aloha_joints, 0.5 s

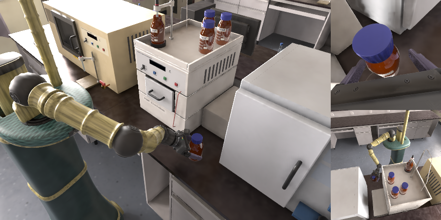R joints -7 100 50 95 4 -53 114, 503 437 70, 58 56 -59, 69 -72 0, 110. Torso joints 936. Camera 819 -251 951, -45 62 -65, 81 58 -1
[-0.128, 1.753, 0.874, 1.658, 0.062, -0.925, 1.982, 1.00, 0.936]

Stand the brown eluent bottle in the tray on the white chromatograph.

[-0.124, 1.764, 0.874, 1.651, 0.036, -0.923, 1.987, 0.24, 0.936]
